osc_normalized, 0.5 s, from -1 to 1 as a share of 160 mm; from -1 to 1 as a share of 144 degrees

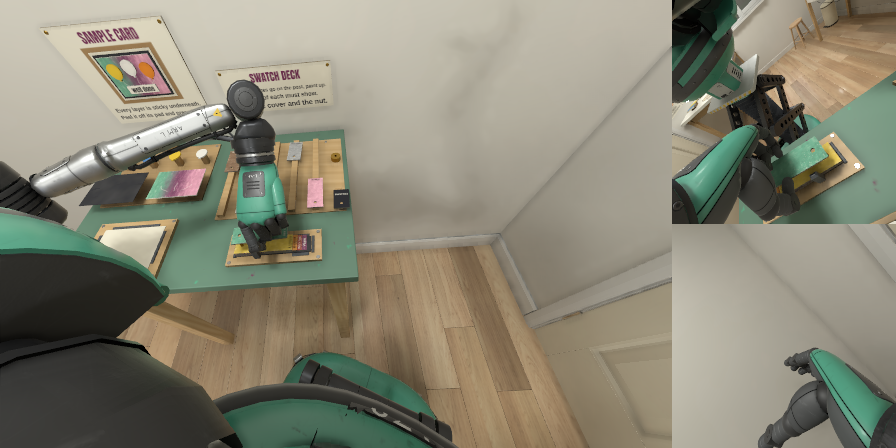R 502 -129 1256, 63 78 -4, 78 -62 11, 96, tips 15 -12 123, 21 106 124, 4 106 125, -13 107 122, -28 104 102. L 312 270 861, 0 2 -100, 91 42 1, 19, tips 17 -23 107, 17 -70 108, 6 -45 64, -10 -42 58, -22 -41 52. Base. Head 23 47. Camera 144 31 1244, 50 27 -82, 38 -92 -7

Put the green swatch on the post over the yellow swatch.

[0.000, 0.000, 0.000, 0.000, 0.000, 0.000, -1.00, 0.000, 0.000, 0.000, 0.000, 0.000, 0.000, 0.000, 0.000, 0.000, 0.000, 0.000, 0.000, 0.000, 0.000, 0.000, -0.018, 0.045, -0.055, 0.000, 0.000, 0.000, 0.92, 0.000, 0.000, 0.000, 0.000, 0.000, 0.000, 0.000, 0.000, 0.000, 0.000, 0.000, 0.000, 0.000, 0.000, 0.000, 0.000, 0.000, 0.000, 0.000, 0.000]
